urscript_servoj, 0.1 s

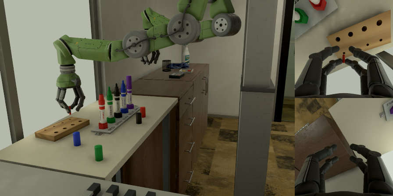R joints 23 -26 92 47 118 150 35, 442 -351 204, 0 0 -100, 50 87 0, 31, tips 19 -24 147, 18 24 146, -18 23 147, -18 -23 146. L joints 1 16 46 33 39 -116 -84, 601 211 78, 0 0 -100, 51 86 0, 22, tips 19 19 147, 18 -19 147, -18 -10 144, -18 10 143. Torso joints 785. Base. Camera -64 1125 398, 33 -91 -25, -94 -33 -2
servoj([0.4013, -0.4455, 1.6133, 0.8197, 2.0542, 2.6233, 0.6056]) # right
rq_move(192) # right
set_thumb([0.019, -0.024, 0.147]) # right
set_index([0.018, 0.024, 0.146]) # right
set_middle([-0.018, 0.023, 0.147]) # right
set_ring([-0.018, -0.023, 0.146]) # right
servoj([0.0255, 0.2711, 0.8030, 0.5820, 0.6727, -2.0263, -1.4616]) # left
rq_move(210) # left
set_thumb([0.019, 0.019, 0.147]) # left
set_index([0.018, -0.019, 0.147]) # left
set_middle([-0.018, -0.010, 0.144]) # left
set_ring([-0.018, 0.010, 0.143]) # left
set_torso([0.785])
set_base([0.000, 0.000, 0.0000])

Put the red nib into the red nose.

servoj([0.4019, -0.4485, 1.5898, 0.8403, 2.0679, 2.6071, 0.6185]) # right
set_thumb([0.019, -0.023, 0.146]) # right
set_index([0.018, 0.024, 0.147]) # right
set_ring([-0.018, -0.023, 0.147]) # right
servoj([0.0412, 0.0965, 0.9481, 0.7592, 0.8217, -2.2624, -1.4577]) # left
set_middle([-0.018, -0.006, 0.142]) # left
set_ring([-0.018, 0.005, 0.141]) # left
set_torso([0.791])
set_base([0.000, 0.000, -0.0002])
